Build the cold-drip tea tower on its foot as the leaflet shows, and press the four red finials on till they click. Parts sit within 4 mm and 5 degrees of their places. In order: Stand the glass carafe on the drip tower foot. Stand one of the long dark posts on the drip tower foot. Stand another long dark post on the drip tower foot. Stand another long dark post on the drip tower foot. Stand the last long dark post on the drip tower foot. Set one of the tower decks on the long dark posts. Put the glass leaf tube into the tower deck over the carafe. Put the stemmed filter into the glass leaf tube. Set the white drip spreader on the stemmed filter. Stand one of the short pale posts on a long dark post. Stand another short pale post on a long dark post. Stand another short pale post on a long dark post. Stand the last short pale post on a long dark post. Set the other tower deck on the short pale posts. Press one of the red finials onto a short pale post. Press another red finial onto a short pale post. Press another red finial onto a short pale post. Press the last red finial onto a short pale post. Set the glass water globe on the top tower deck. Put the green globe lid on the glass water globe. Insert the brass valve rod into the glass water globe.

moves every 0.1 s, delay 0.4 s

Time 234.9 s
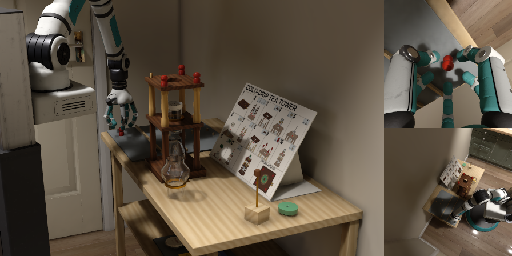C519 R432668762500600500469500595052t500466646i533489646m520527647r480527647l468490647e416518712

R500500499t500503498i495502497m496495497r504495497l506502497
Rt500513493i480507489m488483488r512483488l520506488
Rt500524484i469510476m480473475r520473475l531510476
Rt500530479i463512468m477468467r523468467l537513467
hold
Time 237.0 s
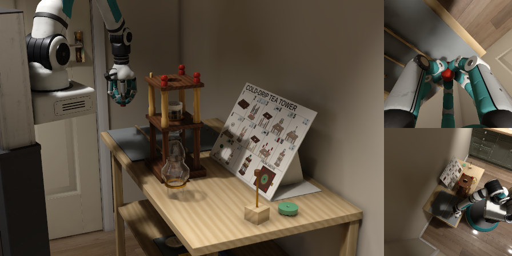C519 R437638752500600501485499599014t500485644i514495644m508512644r492512645l486496645e412500692

R519469461499512500500
R519468461499512500500
R519469460499513500500
R519469460499512500500
R519469461499511500500
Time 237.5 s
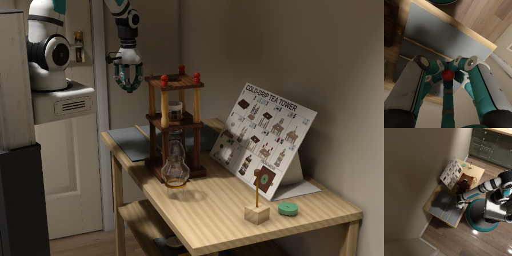C519 R447620732500600501507499600014t500485644i514495644m508512645r492512645l486496645e408489670

R519469461499511500500
R519469460499511500500r520468468l537511466
R520469460499509500500
R520471460499508499500
R519476462499507500500
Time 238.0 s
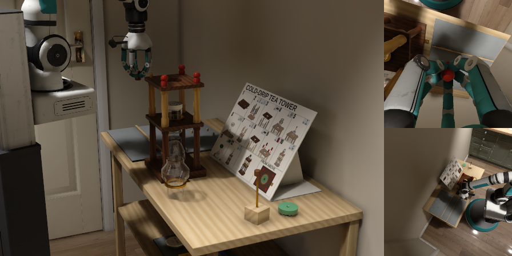C519 R457603711499600501530499596014t500485644i514495644m508512645r492512645l486496645e398486651

R517483465499506500500
R513496475499504500500
R508506486499502500500
R504506494
hold
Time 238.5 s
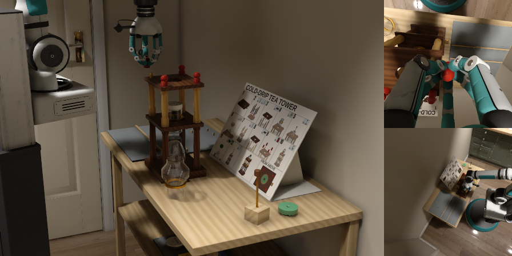C519 R467588690499600501545499589014t500485645i514495644m508512645r491512645l486496645e387486643

R501500499
hold
hold
hold
R500501499
R500503499
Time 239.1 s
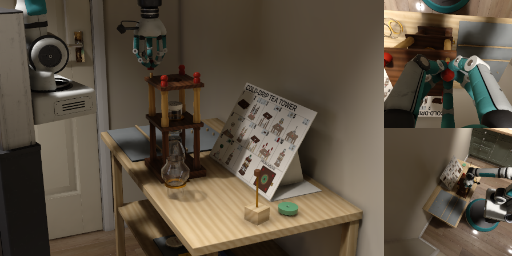C519 R470590685499600500547500588014t500485645i514495644m508512645r491512645l486496645e387486644

R500505499t500528478m480468468r520467468l538510465
R500505499
R500505499
R500505499
R500504500
R500504500
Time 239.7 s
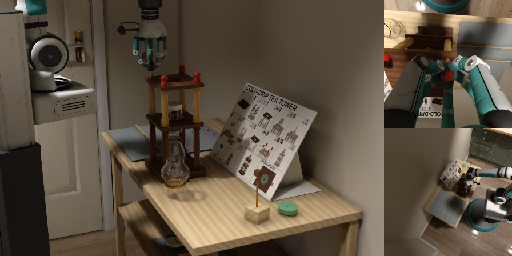C519 R470591685499600500547500588014t500485644i514495644m508512645r491512645l486496645e387486644

R500505499
R500505499
R500504499
R500502499
R500501499m481468469r519467469l538511465
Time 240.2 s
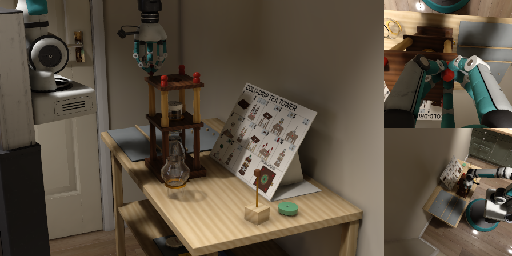C519 R470594685499600500547500588014t500485644i514495644m508512645r491512645l486495645e389486645

hold
hold
R500502499
R500504499
R500505499
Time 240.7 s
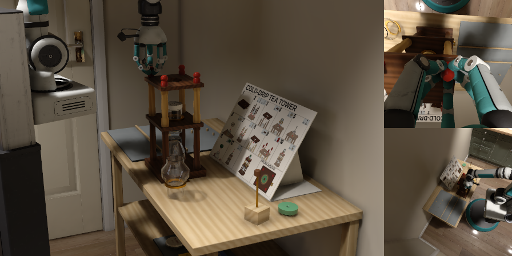C519 R470596685499600500547500588014t500485644i514495644m508512645r491512645l486495645e390486645

R499507499
hold
R499505499
R500503499
R500500499
